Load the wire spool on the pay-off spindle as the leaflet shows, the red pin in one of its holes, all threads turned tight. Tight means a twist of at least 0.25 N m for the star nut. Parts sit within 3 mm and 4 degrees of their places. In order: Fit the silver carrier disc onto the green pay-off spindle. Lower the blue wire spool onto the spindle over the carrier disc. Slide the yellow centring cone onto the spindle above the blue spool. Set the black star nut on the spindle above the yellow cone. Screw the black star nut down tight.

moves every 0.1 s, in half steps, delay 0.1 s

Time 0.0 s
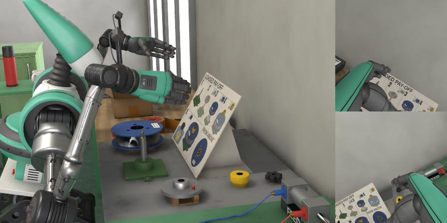C516 R497571548516535592598507480096t515488623i521606624m504606625r487607622l472604602e432628487 L492569686561533428424502435096t515512623i521394624m504394625r487393622l472396602e405626730

hold
B495499503
B482497510
L496498499 B466493519
B454491525
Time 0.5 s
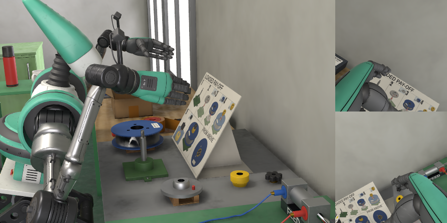C516 R495571549514536592598508482096t515488623i521606624m504606625r487607622l472604602e431628487 L489570687562533429425501434096t515512623i521394624m504394625r487393622l472396602e401626729

B453490525
B463493520
B481496511
hold
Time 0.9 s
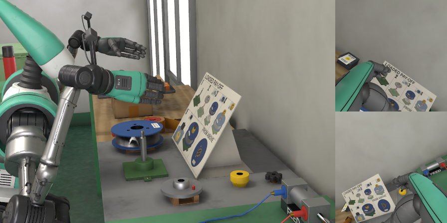C516 R479570547509535593599507488096t515488623i521606624m504606625r487607622l472604602e422628483 L463568685567533434429503430096t515512623i521394624m504394625r487393622l472396602e377626723

hold
hold
hold
hold
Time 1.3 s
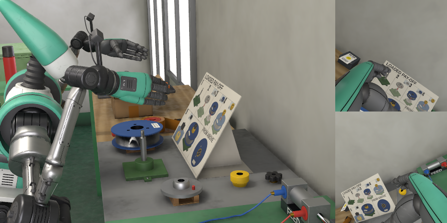C516 R482571549509536593599508488096t515488623i521606624m504606625r487607622l472604602e422628483 L466569686567533433429502430096t515512623i521394624m504394625r487393622l472396602e375626723

hold
hold
hold
hold
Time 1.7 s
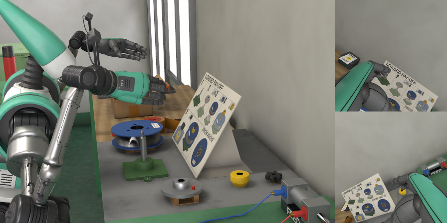C516 R481571548509535593599507488096t515488623i521606624m504606625r487607622l472604602e422628483 L465569686567533433429502429096t515512623i521394624m504394625r487393622l472396602e375626723

hold
hold
Ri501500500r500495501
Rm501500500r500472499l501485506
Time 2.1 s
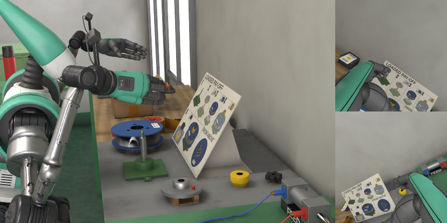C516 R481571548509535593599507488096t515488623i521606624m504606625r487607622l472604602e422628483 L465569686567533434429502429096t515512623i521394624m504394625r487393622l472396602e375626723

Ri502500500m502500500r501440477l505454502
Rr502443452l507438477
Rr506470449l506455454
Rr502494470l504484459
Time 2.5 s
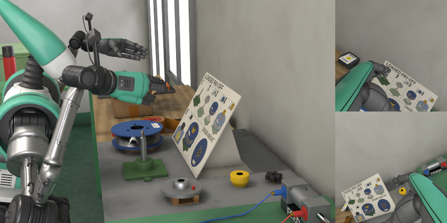C516 R481571548509535593599507488096t515488623i523605624m506606625r490541586l477544592e422628483 L465569686567533433429502430096t515512623i521394624m504394625r487393622l472396602e375626723

Rr500500489
Rl501500495
Rl501500498 Lt502499500i500499499
Lt527482502i501494497m500494499r500498500
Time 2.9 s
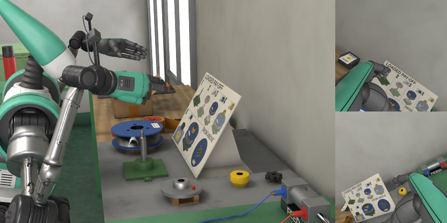C516 R481571548509535593599507488096t515488623i523606624m506606625r490540566l479538561e422628483 L465569686567533434429502429096t516512623i521394624m504394625r487393622l472396602e375626723

Lt554452492i503477488m500480496r499489496l498497498
Lt555425473i504470481m500467488r497476488l495493495
Lt523413456i504474480m500467484r496474484l491486489
Lt487430460m500479486r496475481l491485486
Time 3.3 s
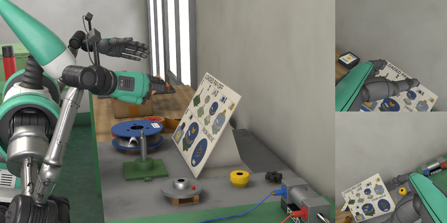C516 R481571548509535593599507488096t515488623i523606624m506606625r490540566l479539560e422628483 L465569686567533433429502430069t578451607i525368609m504366617r485375614l469393600e375626723

Lm501490491l493489489
Lt485486493i500501500m501494494l497494494
Lt496498499i499514509m500503502r500501500l499497497
Lt502502502i498536513m500527514r501517511l501505504
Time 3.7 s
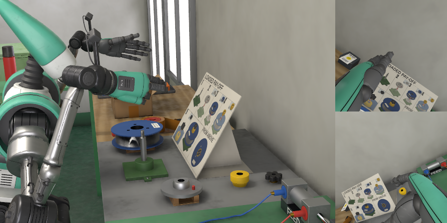C516 R481571548509535593599507488096t515488623i523606624m506606625r490540566l479539560e422628483 L465569686567533434429502429026t559398575i526365604m505350606r482356599l461379588e375626723

Lt505505503i498548504m500551512r503541516l504525512
Lt504504502i498540495m500552500r504551508l506542508
Lt503503501i499521494m500533494r503539496l505542495
Li500508497r501522494l503524491
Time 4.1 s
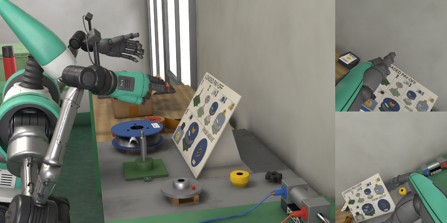C516 R481571548509535593599507488096t515488623i523606624m506606625r490540566l479539560e422628483 L465569686567533433429502430000t563402578i523414607m504406615r486405613l467415600e375626723

Lt501502502i500503498m500506497
Lm500504498r500506498l501503498
Li500501499
Re520510511 Lr500502498
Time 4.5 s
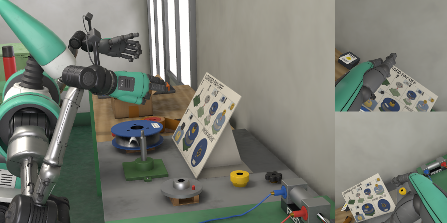C516 R481571548509535593599507488096t515488623i523606624m506606625r490540566l479539560e422628483 L465569686567533433429502429000t564404580i523419605m505416611r487421606l469431591e375626723

Re535518518
Re544520524
Re544520524
Re545518527
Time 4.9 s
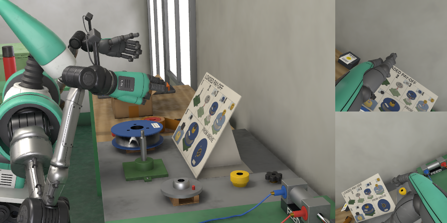C516 R481571548509535593599507488096t515488623i523606624m506606625r490540566l479539560e427631486 L465569686567533434429502429000t564404580i523420605m505416611r487422606l469432591e375626723

Re547516529
Re544514531
hold
hold
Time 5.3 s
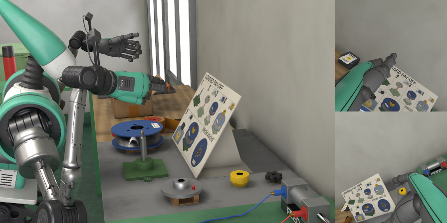C516 R481571548509535593599507488096t515488623i523606624m506606625r490540566l479539560e436634491 L465569686567533434429502429000t564404580i523420605m505416611r487422606l469432591e375626723

hold
hold
hold
R508510508498492502500t500502501i500495501m500498500 L505504503493502505500
R519526517498482502500t500507501i500489501m500492500 L514508509484504509500
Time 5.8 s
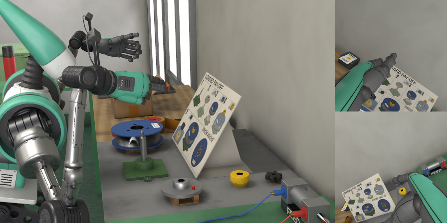C516 R482571549507536593599507489096t515488623i523604625m506606625r490540566l479539560e437635492 L466569686566533433429500430000t564404580i523420605m505416611r487422606l469432591e375626723

R538550533495464503500t500511501i500486501m500488500e510522521 L527514518467508517500
R551568546493450503500t500512501m500488500 L538520523453510524500
R560582553491442504500t500505500m500495500 L545524527446512529500
R558588552487444503500t500505500m500495500 L547526529444512530500
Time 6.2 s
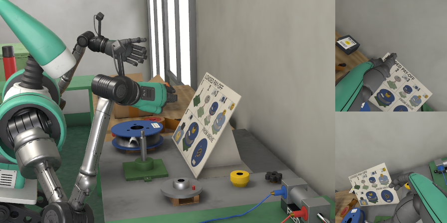C516 R489584557478539589598510520076t515501625i523590626m506593625r490540566l479539560e439638496 L472572690557521421426471439000t564404580i523420605m505416611r487422606l469432591e376624723

R548588544472458498500t500504500i500499500m500498500 L547526529442512530500
R533588534454474487500t500517500i500492500m500492499r500501498l500501498 L545528529442512530500
R524590528441484480500t500504500i500499500m500498500r499500500l500501499 L545528529442512530500
R521592525437488478500t500497500 L543530528444512530500
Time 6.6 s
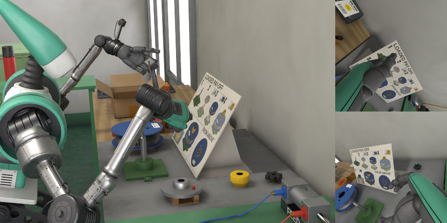C516 R496600563462558572591513538061t515511625i523586626m506587625r490540565l479539559e442635496 L480576694548501412430440461000t564404580i523420605m505416611r487422606l469432591e379623724

R520588521440490476500r500500501l500500501e511462486 L540534534449510536500
R520580521442492475500m501501500e514466491 L534538540460508542500
R522564521445494469500e517470496 L521542552478506550500
R523552524447494461500m500501500e518474500 L510546558498508555500
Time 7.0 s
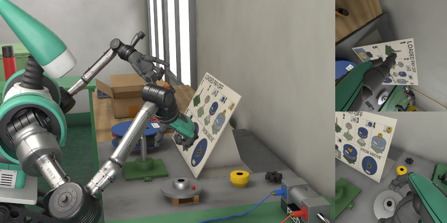C516 R500619567470587539591514540069t515505625i523589626m506589625r490540566l479539560e444627492 L487582701544484412448415490000t564404580i523420605m505416611r487422606l469432591e386622724

R521542523452494460500e521482507 L496548546519512551500
R520538521455494461500e520490511 L488550526535518543500
R517530514466494470500 L481552504548522531500
R510520510478496481500 L476550488554528525500e516464502
